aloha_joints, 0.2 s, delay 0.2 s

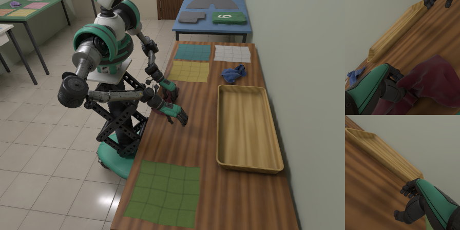R joints 28 86 -58 129 9 -43 81, 424 -291 867, 21 1 -98, 98 1 21, 49, tips 15 15 124, 21 79 126, 4 79 126, -13 80 122, -27 82 109. L joints 25 26 -72 119 -8 -84 66, 334 -25 798, 4 0 -100, -99 17 -4, 9, tips 16 -38 123, 21 -61 125, 4 -62 124, -13 -59 122, -28 -60 109. Torso joints 295. Base. Camera 566 -1150 1680, -14 74 -66, 99 16 -3
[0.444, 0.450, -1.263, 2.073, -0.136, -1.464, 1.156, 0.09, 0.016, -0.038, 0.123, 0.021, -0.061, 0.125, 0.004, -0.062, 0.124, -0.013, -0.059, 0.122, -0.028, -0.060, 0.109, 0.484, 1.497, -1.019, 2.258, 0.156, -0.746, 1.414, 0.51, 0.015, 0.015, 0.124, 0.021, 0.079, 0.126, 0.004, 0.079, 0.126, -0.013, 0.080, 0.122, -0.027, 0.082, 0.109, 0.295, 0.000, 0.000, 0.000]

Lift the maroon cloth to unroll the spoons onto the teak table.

[0.444, 0.450, -1.263, 2.073, -0.136, -1.464, 1.156, 0.00, 0.016, -0.045, 0.121, 0.021, -0.055, 0.123, 0.004, -0.061, 0.124, -0.012, -0.058, 0.121, -0.028, -0.059, 0.109, 0.484, 1.497, -1.019, 2.258, 0.156, -0.746, 1.414, 0.51, 0.015, 0.014, 0.124, 0.021, 0.079, 0.126, 0.004, 0.080, 0.126, -0.013, 0.080, 0.122, -0.027, 0.082, 0.109, 0.295, 0.000, 0.000, 0.000]
